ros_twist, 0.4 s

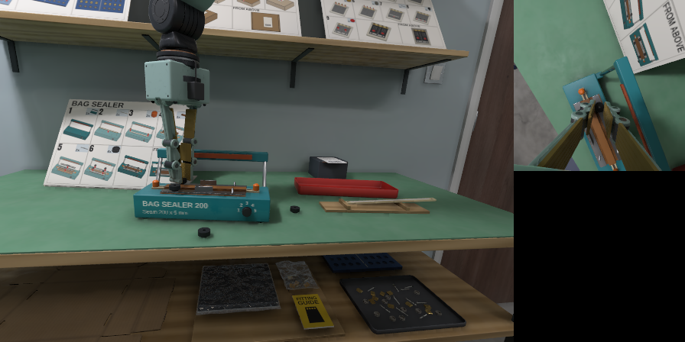R 642 -486 96, 1 0 -100, -61 -79 0, 22. Base. Camera 541 101 237, -14 -96 -23, -99 13 4

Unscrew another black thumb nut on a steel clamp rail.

twist: {linear: {x: 0.000, y: 0.000, z: 0.000}, angular: {x: -0.01, y: 0.01, z: 1.52}}
gripper: {position: 0.017}
cmd_vel: {linear: {x: 0.000, y: 0.000}, angular: {z: 0.000}}
